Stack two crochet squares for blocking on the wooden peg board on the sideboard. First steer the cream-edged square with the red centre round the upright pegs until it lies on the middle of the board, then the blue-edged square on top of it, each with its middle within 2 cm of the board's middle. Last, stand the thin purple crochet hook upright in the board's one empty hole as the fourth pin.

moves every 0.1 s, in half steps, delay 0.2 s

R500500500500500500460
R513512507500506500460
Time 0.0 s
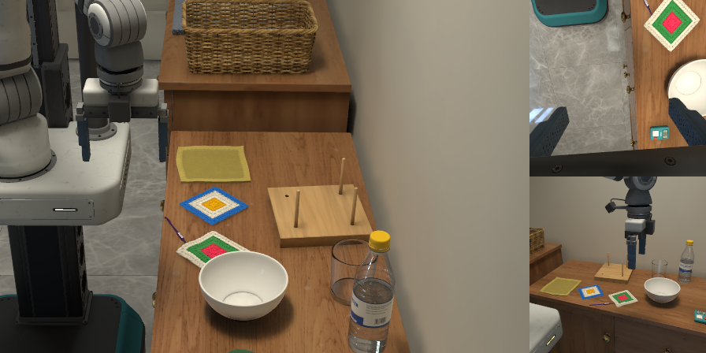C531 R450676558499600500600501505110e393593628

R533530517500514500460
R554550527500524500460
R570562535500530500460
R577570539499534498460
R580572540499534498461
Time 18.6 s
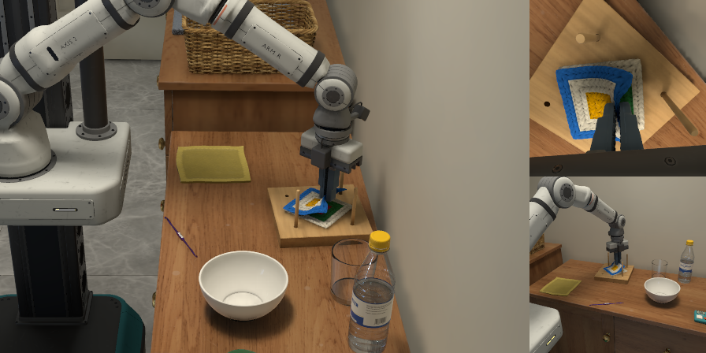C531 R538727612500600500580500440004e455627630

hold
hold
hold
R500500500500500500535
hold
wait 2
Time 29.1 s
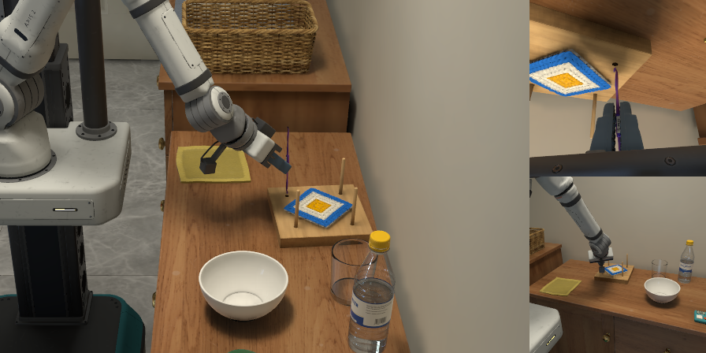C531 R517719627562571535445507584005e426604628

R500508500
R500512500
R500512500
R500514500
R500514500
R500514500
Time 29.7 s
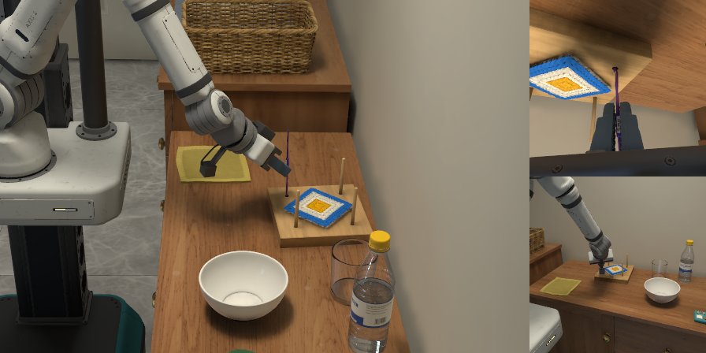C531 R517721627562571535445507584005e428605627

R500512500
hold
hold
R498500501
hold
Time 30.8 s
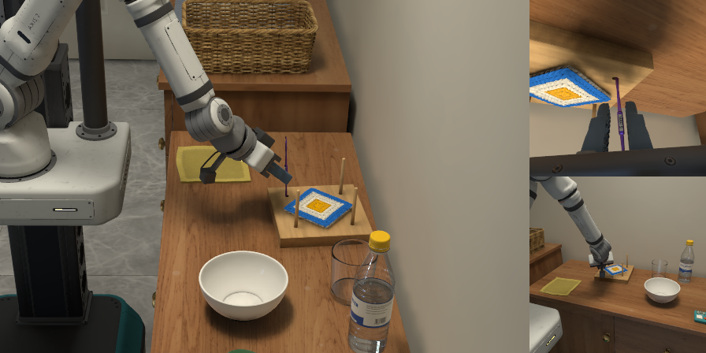C531 R517724627562571535445507584016e430607626

hold
hold
hold
hold
hold
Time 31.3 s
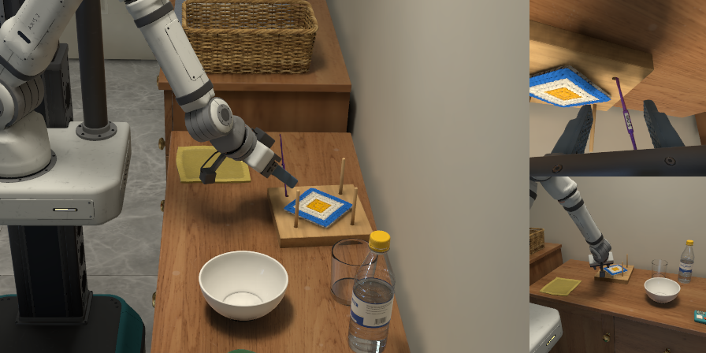C531 R517724627562571535445507584055e430607626

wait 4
R497496499
R487484493
R475470487
R462452480
R455440476
R454432474
R455434476
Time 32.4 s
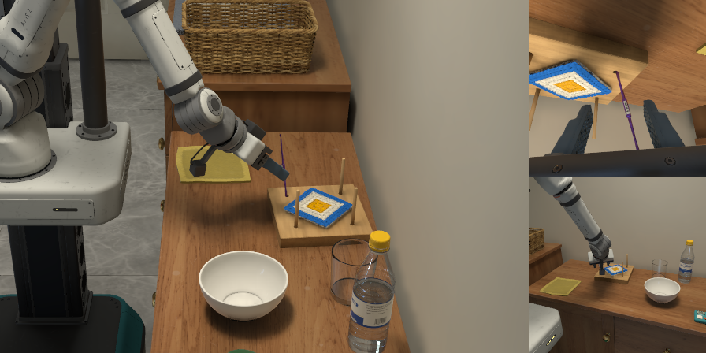C531 R512717624562571534446507584055e424603627

R462440480
R470450484
R482470491
hold
R499500498
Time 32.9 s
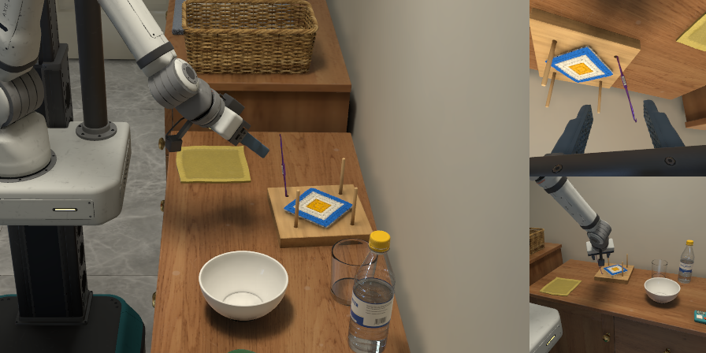C531 R503703619562570534446507584055e407596630

hold
hold
hold
hold
hold
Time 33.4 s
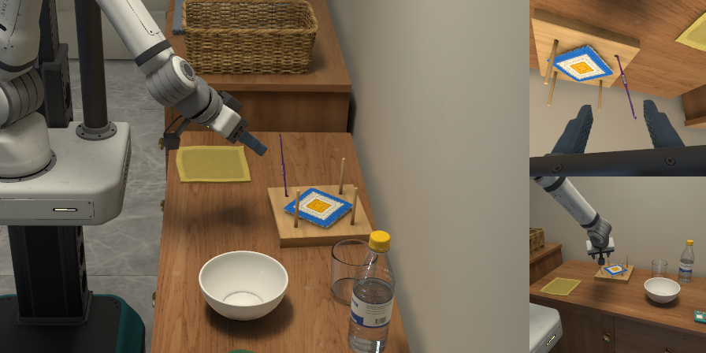C531 R502701618562571535446507584055e406595631

hold
hold
hold
hold
hold
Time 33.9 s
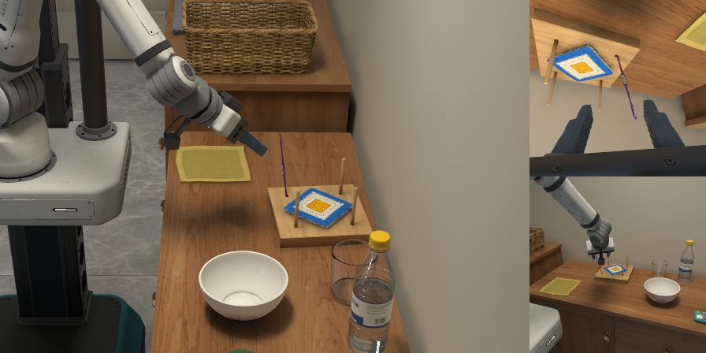C531 R502702618562571535445507584055e406595631

done
